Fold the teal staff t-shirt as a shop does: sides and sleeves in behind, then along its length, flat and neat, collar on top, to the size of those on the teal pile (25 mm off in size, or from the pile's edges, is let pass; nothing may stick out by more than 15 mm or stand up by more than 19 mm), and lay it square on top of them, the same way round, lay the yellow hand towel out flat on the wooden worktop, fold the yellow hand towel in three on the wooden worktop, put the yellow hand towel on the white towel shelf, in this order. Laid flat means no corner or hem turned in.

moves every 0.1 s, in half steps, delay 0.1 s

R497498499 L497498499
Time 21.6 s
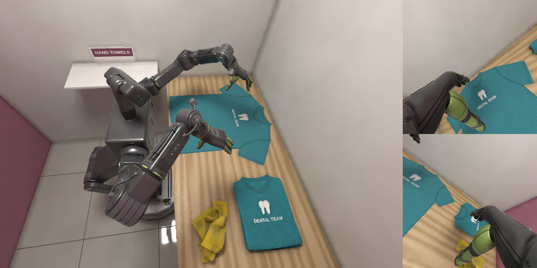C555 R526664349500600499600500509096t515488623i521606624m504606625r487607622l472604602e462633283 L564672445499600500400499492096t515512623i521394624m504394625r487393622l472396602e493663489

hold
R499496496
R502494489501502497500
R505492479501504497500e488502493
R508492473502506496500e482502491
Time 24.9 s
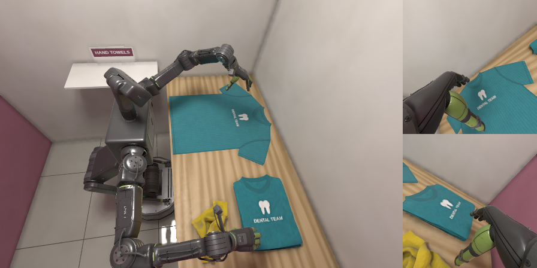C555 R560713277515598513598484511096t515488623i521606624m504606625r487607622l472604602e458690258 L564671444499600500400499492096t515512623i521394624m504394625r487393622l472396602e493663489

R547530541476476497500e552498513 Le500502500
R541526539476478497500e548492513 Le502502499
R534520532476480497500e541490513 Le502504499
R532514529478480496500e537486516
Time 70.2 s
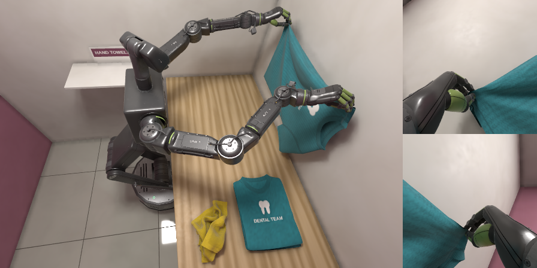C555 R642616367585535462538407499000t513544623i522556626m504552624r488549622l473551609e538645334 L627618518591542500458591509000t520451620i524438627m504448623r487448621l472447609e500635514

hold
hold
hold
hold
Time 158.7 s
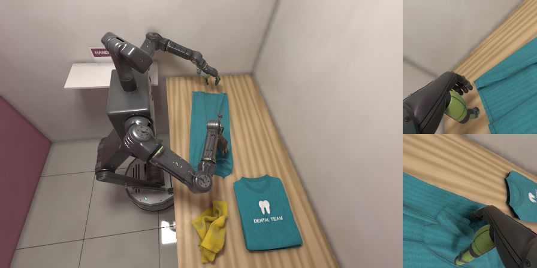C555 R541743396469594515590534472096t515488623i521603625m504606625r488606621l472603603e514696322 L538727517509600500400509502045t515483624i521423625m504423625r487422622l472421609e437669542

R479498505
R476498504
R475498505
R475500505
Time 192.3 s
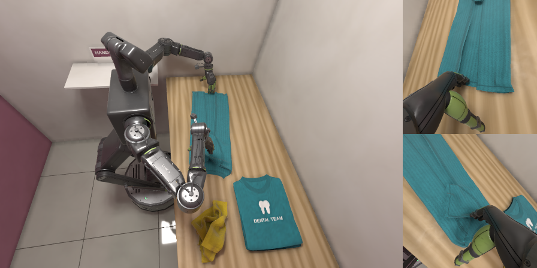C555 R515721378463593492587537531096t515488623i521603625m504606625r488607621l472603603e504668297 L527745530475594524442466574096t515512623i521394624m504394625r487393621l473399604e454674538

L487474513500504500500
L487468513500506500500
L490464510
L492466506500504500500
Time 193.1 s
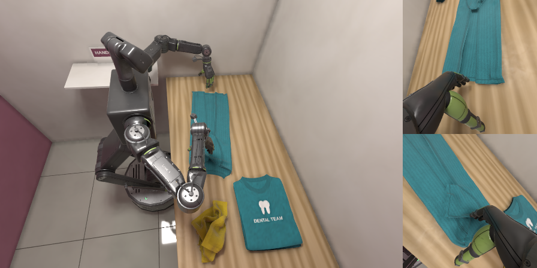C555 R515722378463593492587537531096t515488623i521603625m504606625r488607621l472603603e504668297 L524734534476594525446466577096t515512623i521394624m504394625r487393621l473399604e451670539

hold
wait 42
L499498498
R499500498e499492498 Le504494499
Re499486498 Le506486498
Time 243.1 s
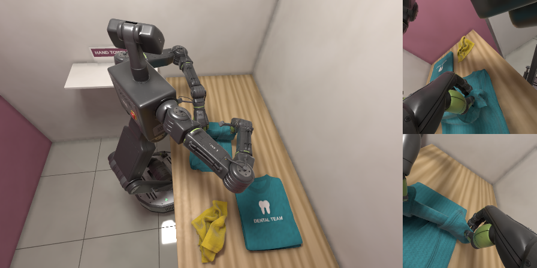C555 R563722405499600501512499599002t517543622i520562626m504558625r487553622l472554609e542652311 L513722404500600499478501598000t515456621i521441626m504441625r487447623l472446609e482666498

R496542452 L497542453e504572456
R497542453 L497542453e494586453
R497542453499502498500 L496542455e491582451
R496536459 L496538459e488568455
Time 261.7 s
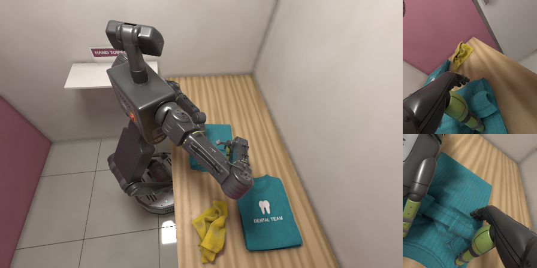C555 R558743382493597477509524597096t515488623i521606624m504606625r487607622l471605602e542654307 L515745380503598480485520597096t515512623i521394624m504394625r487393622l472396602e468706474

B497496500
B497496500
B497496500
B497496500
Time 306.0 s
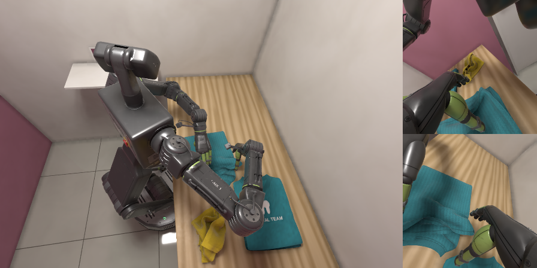C555 R563718363493597477509524597096t515488623i521606624m504606625r487607622l471605602e546653280 L516720365504598481476519595096t515512623i521394624m504394625r487393622l472396602e470693461

L506498544504470502500
R495498503 L507498546504468502500
R496498505 L509498545504468502500
R496498505 L510498544504468502500
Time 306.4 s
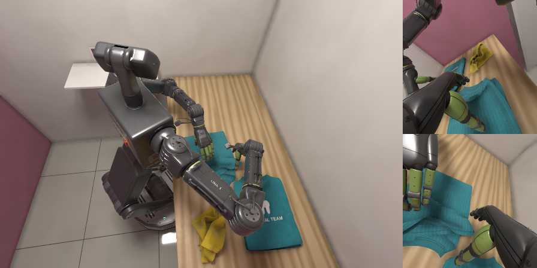C555 R563718363493597477509524597096t515488623i521606624m504606625r487607622l471605602e546653280 L518720375506599485454516588096t515512623i521394624m504394625r487393622l472396602e464694467

R496498505 L512498543504468502500
R495498506 L511498541504468502500
R495496506 L510498539505468504500
R495496506 L510498539505468504500
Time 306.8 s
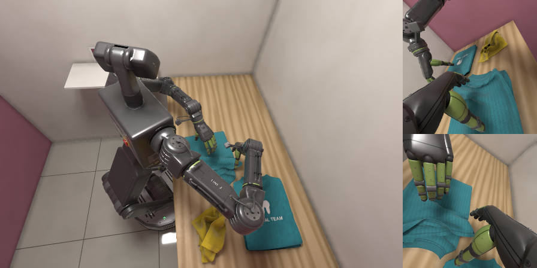C555 R563718364493597476509524597096t515488623i521606624m504606625r487607622l471605602e547654281 L521720385507599490434512574096t515512623i521394624m504394625r487393622l472396602e460694469

R495498506 L510500536504468502500
R493498507 L512500535506468501500
R493498507 L514498534506468501500
R493498507500498500500 L514500534504468502500
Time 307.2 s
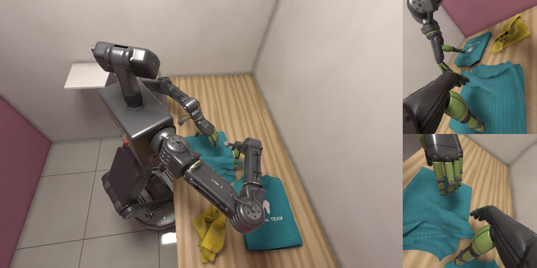C555 R562718366493597476509524597096t515488623i521606624m504606625r487607622l471605602e548654282 L524721393506600495418508556096t515512623i521394624m504394625r487393622l472396602e459695470

R490498510498496501500 L515504536502468503500
R486500512497496499500 L518508536501468502500
R486502515499496498500 L519512535501468502500
R481504515500496500500 L520516537499466503500
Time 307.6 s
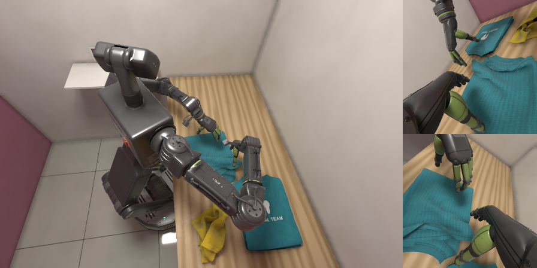C555 R560719368493597475506525597096t515488623i521606624m504606625r487607622l471605602e550655284 L528722401505600498406505534096t515512623i521394624m504394625r487393622l472396602e457697469

R481506515498494501500 L522518536499466503500
R481508518497494499500 L520524533501468502500e503506491
R481510518497496499500 L518528529502468503500
R484512518499496498500 L517530525501468502500
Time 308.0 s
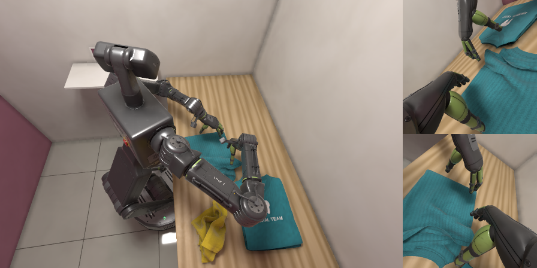C555 R557721372494596474502527596096t515488623i521606624m504606625r487607622l471605602e552657288 L533728408503600499400503509096t515512623i521394624m504394625r487393622l472396602e457699467

R484514518500494500500 L512532518501468502500
R488516518498496501500 L506536513501472502500
R492522517497496499500 L503538508501476502500
R493536515e512508521 L499544503500486500500
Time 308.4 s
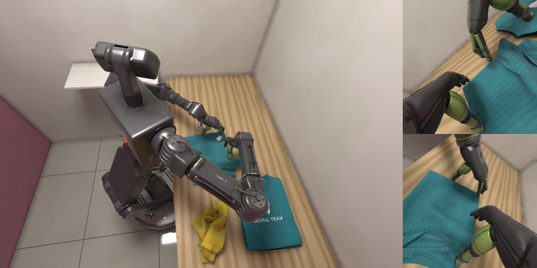C555 R554724375495596472499528596096t515488623i521606624m504606625r487607622l471605602e555660293 L536736412501600500401501487096t515512623i521394624m504394625r487393622l472396602e457704462

R495546513e509514520 L497546499
R497542509e505518514 L497538499
R497532507e503514508 L497528499
R497516502e502506506 L497514499
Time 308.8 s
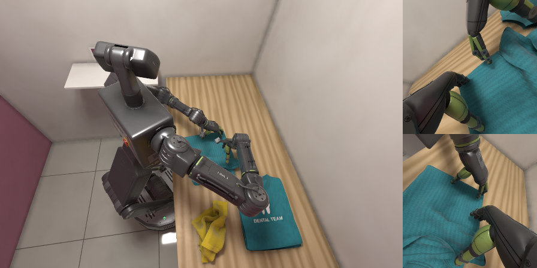C555 R554734378495596472499528596096t515488623i521606624m504606625r487607622l471605602e557663296 L536745412501600500402501483096t515512623i521394624m504394625r487393622l472396602e454707460

hold
R497498499
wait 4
L497500499
L497504499
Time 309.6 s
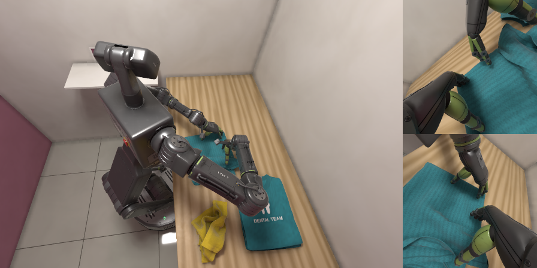C555 R554735378495596472499528596096t515488623i521606624m504606625r487607622l471605602e557663296 L536746412501600500401501483096t515512623i521394624m504394625r487393622l472396602e454707460

L497508499
L498508501
L498506501
L496506501
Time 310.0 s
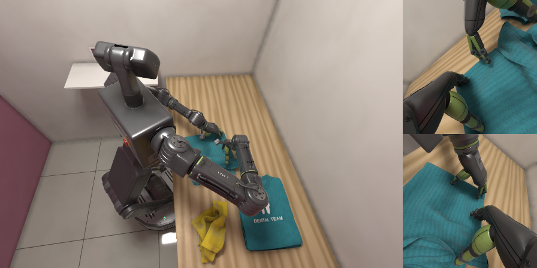C555 R554735378495596472499528596096t515488623i521606624m504606625r487607622l471605602e557663296 L536748412501600500402501483096t515512623i521394624m504394625r487393622l472396602e454708460

L496508501
L497508499
L497506499
L497506499
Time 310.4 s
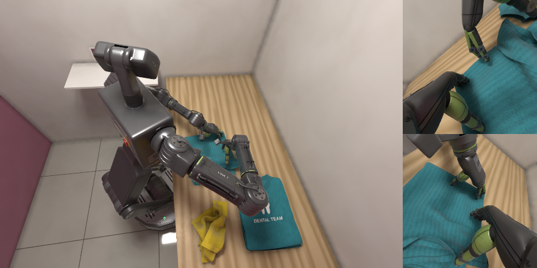C555 R554735378495596472499528596096t515488623i521606624m504606625r487607622l471605602e557663296 L536750412501600500401501483096t515512623i521394624m504393625r487393622l472396602e453708459

L498504501
L498504501
L498504501
L497504499
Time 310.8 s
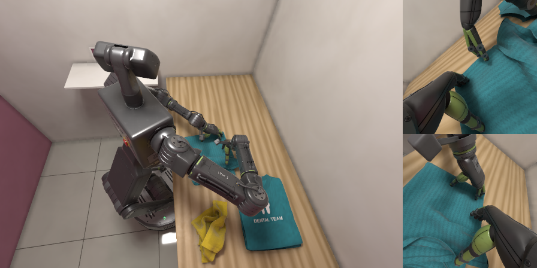C555 R554735378495596472499528596096t515488623i521606624m504606625r487607622l471605602e557663296 L536751412501600500401501483096t515512623i521394624m504393625r487393622l472396602e453708459

R498498501 L497506499i501500500
hold
L496506501m501500501
Lt501499500
Lr500501500
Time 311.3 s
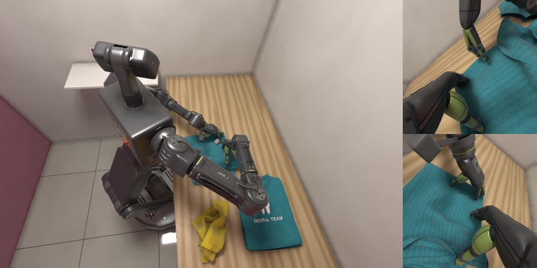C555 R554735378495596472499528596096t515488623i521606624m504606625r487607622l471605602e557663296 L536751412502600500402502483096t515513623i521394624m504394625r487393622l472396602e453709459

hold
hold
hold
L497508499i500500499
Lt500498500
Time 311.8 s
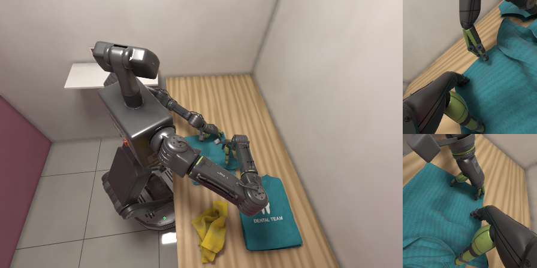C555 R554735378495596472499528596096t515488623i521606624m504606625r487607622l471605602e557663296 L536751412502600501402502483096t515513622i521395624m504394625r488393621l472396602e453709459

hold
Lt500497501i500502501
Lt501497501i500505502
Lt501496501i500507502
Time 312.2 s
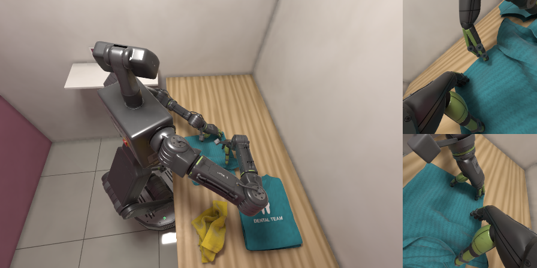C555 R554735378495596472499528596096t515488623i521606624m504606625r487607622l471605602e557663296 L536751412503600501402503483096t515512623i521395624m504394625r488393621l472396602e453709459

Lt501495501i500507502
Li500507502
Lt500498500i500507502
Li500507502m501499500r500499500
Li500507502
Li500507502
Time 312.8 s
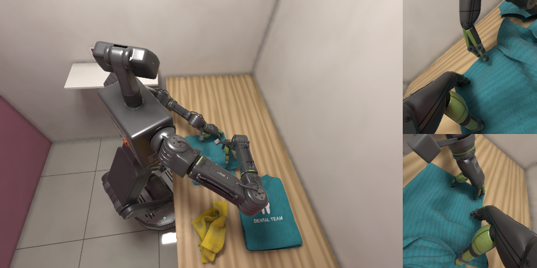C555 R554735378495596472499528596096t515488623i521606624m504606625r487607622l471605602e557663296 L536751412503600501402503483096t515509623i521401626m504394625r488393621l472396602e453709459

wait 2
Li500506501
Li500505501m501498500r500500501
hold
Li500504501r500501500
hold
Li500504501
Li500503500
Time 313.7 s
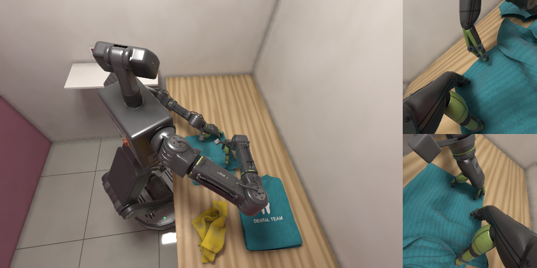C555 R554735378495596472499528596096t515488623i521606624m504606625r487607622l471605602e557663296 L536751412503600500402503483096t515509623i521401626m504394625r488393622l472396602e453709459

hold
Li500502500
hold
Li500504501
hold
Li499505501m500498499
Li499506501
Lt501499501m500498500r499500500
Li500507501
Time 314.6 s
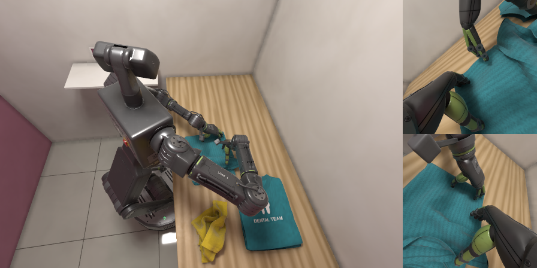C555 R554735378495596472499528596096t515488623i521606624m504606625r487607622l471605602e557663296 L536751412502600500402502483096t515510623i520401625m504393625r487393622l472396602e453709459

Li500507502
Li500507502
hold
hold
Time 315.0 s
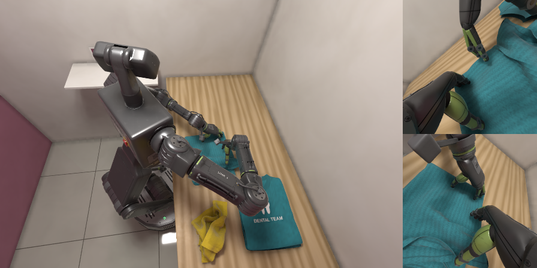C555 R554735378495596472499528596096t515488623i521606624m504606625r487607622l471605602e557663296 L536751412503600500402503483096t516509623i521402626m504394625r488393622l472396602e453709459

L494508502
Li501506501r501500500
hold
hold
Lt500499500m500499500
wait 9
Li500506501m499498500
hold
hold
hold
hold
Lt499499500
hold
hold
hold
Lt500499500i500507501
hold
hold
hold
hold
Lm500499500
hold
hold
hold
hold
hold
hold
hold
R498504501
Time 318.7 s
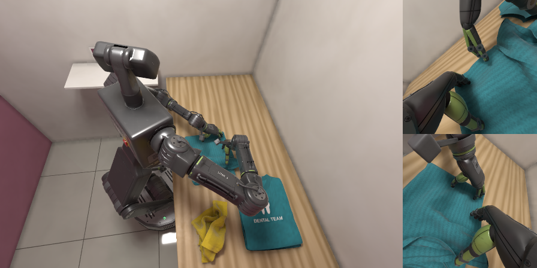C555 R554735378495596472499528596096t515488623i521606624m504606625r487607622l471605602e557663296 L536751412503600500402503483096t515509623i521403626m504394625r488393622l472396602e453709459

R498512501
R499518498
R499520498
R501522497503500501500
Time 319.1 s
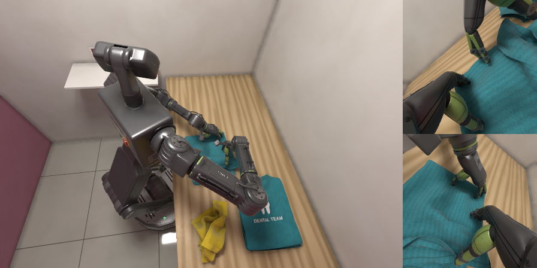C555 R554739378495596472499528596096t515488623i521606624m504606625r487607622l471605602e557664297 L536751412503600500402503483096t515509623i521403626m504394625r488393622l472396602e453709459

R501520494
R503516486
R504510478 Lm499498500
R505504472 Lt501499500
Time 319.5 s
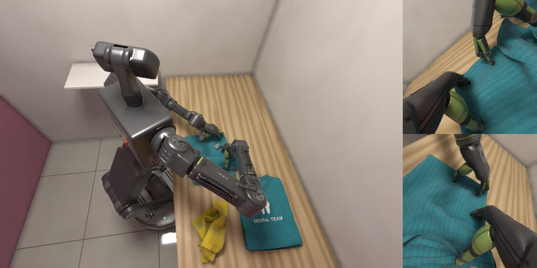C555 R555743375495596473499527596096t515488623i521606624m504606625r487607622l471605602e555665295 L536751412503600500402503483096t515509623i521403626m504394625r488393622l472396602e453709459

R504500471
R503500469
R503498469
R504498471
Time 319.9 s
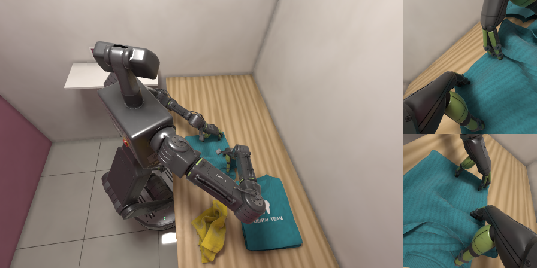C555 R557743368495596473499527596096t515488623i521606624m504606625r487607622l471605602e553662289 L536751412503600500402503483096t516509623i521403626m504394625r488393622l472396602e453709459

R504498471
R503498469m500500501
R503498469
R501498470 Lt500499500
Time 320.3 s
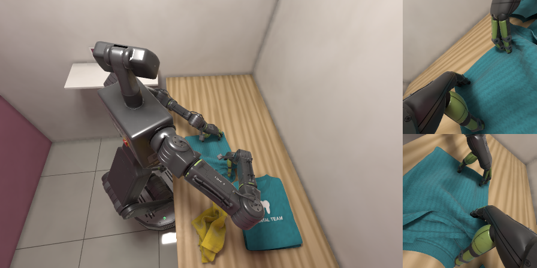C555 R558743362495596473499527596096t515488623i521606624m504608625r487607622l471605602e550660285 L536751412503600500402503483096t516509623i521403626m504394625r488393622l472396602e453709459

R503500469m501499500
R503500469m501498500 Li501506501
R503498469 Lm500499500
R502498467
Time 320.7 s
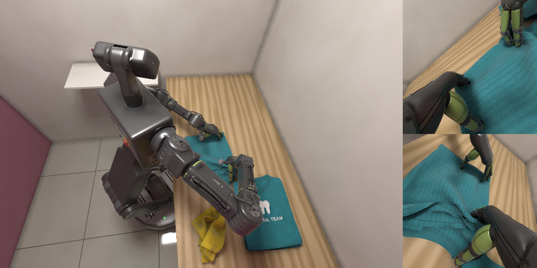C555 R559743354495596473498527596096t515488623i521606624m505608625r487607622l471605602e546657280 L536751412503600500402503483096t516509622i521402626m504394625r488393622l472396602e453709459

R501500470m500497501
R501500470m499498501
R503498469
R503498469m499499500
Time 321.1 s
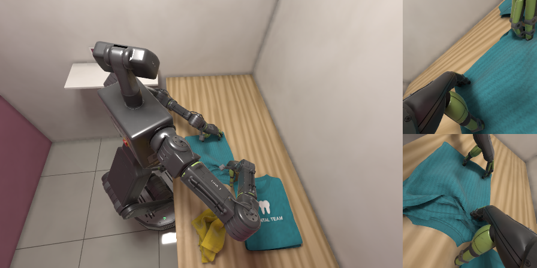C555 R560743348495596473498527596096t515488623i521606624m504606626r487608622l471605602e543654277 L536751412503600500402503483096t516509622i521403626m504394625r488393622l472396602e453709459

R501498470r500499500
R502498474m500500499
R501498477
R499498484m500501500
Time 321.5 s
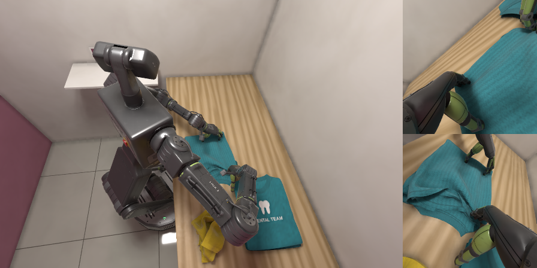C555 R560743342495596473498527596096t515488623i521606624m504605625r487607622l471605602e540652274 L536751412503600500402503483096t516509622i521403626m504394625r488393622l472396602e453709459

R499498488m500501500
hold
hold
Li500506501
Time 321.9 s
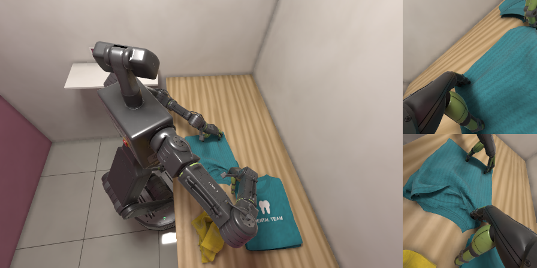C555 R560743341495596473498527596096t515488623i521606624m504606625r487607622l471605602e539651273 L536751412503600500402503483096t516509622i521402626m504394625r488393622l472396602e452709459

Lm499498500
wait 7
Li500506502
hold
Lm499499500
Lt500499500i500506501
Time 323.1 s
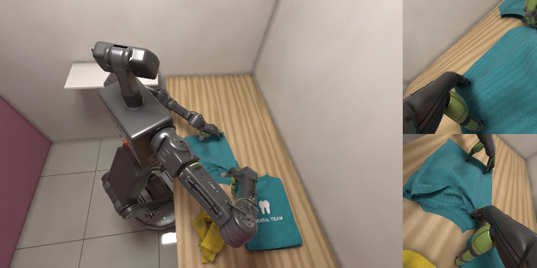C555 R560743341495596473498527596096t515488623i521606624m504606625r487607622l471605602e539651273 L536751412503600500402503483096t516509622i520403627m504393625r488393622l472396602e452709459

Li500505501
Li500504500
Li500503500
hold
Lm500499500
hold
hold
Li501505501
hold
Li501506501
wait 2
Li500506502
hold
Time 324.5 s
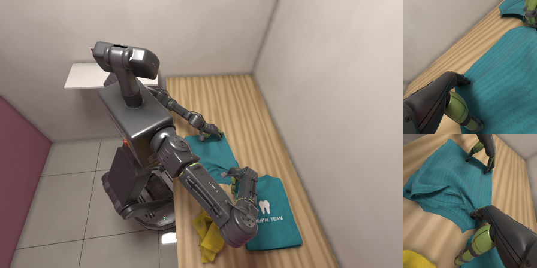C555 R560743341495596473498527596096t515488623i521606624m504606625r487607622l471605602e539651273 L536751412503600500402503483096t516509622i521402626m504393625r488393621l472396602e452709459

hold
Li500506501
Li500505501
Li500504500
Li500503500
hold
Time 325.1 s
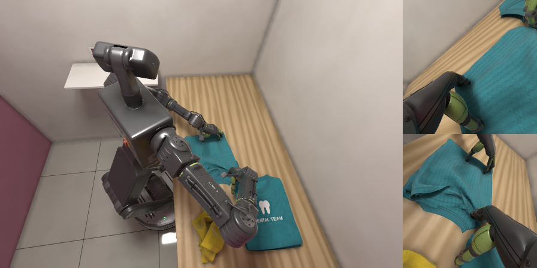C555 R560743341495596473498527596096t515488623i521606624m504606625r487607622l471605602e539651273 L536751412503600500402503483096t516509622i521403626m504393625r488393621l472396602e452709459

hold
Lm499500500
hold
Li501505501m499500500
Lm500500501
Li501506501m500500501
hold
Li500506502
Lm500500499
hold
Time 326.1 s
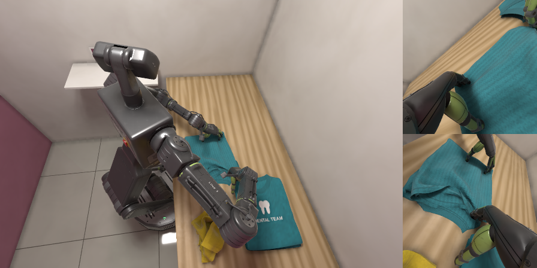C555 R560743341495596473498527596096t515488623i521606624m504606625r487607622l471605602e539651273 L536751412503600500402503483095t516509622i521403627m504394625r488393621l472396602e452709459

hold
Li500504500
Li500503500
Li500502500
hold
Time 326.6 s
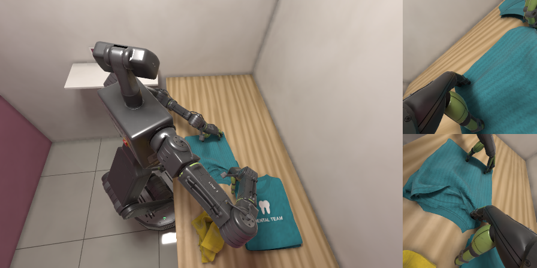C555 R560743341495596473498527596096t515488623i521606624m504606625r487607622l471605602e539651273 L536751412503600500402503483096t516509622i521402626m504393625r487393621l472396602e452709459

Lm500500501r499500500
hold
hold
hold
Li500504501
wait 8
Lt501499500
Lr500501500
hold
hold
Li501503500
hold
Li501503501m499500501r500500501
hold
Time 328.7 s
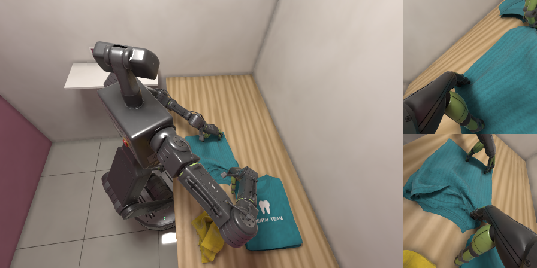C555 R560743341495596473498527596096t515488623i521606624m504606625r487607622l471605602e539651273 L536751412503600500402503483096t516508622i521402626m504393625r487393622l472396602e452709459

Li500504501
Li500504501
Lr500500499
Lm500501500
hold
Li500503500m500500499
hold
Li501502500
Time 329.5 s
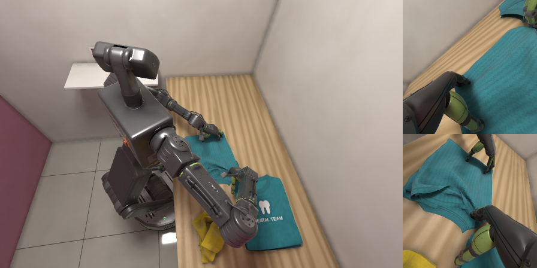C555 R560743341495596473498527596096t515488623i521606624m504606625r487607622l471605602e539651273 L536751412503600500402503483095t516508622i521402626m504394625r487393621l472396602e452709459

hold
hold
L496508501i500504501
hold
Li500505501m499501501
hold
Li500505501
Li500506501
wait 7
Lm500499500
hold
hold
hold
hold
R499494491
R499490484
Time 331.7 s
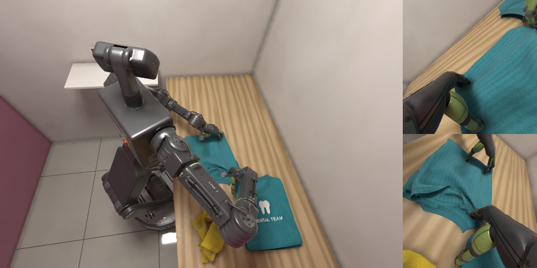C555 R561743339495596473498527596096t515488623i521606624m504606625r487607622l471605602e539651273 L536751412503600500402503483095t516508622i521403626m504394625r487393621l472396602e452709459

R498480487497500499500
R495468493
R491454504
R487448509
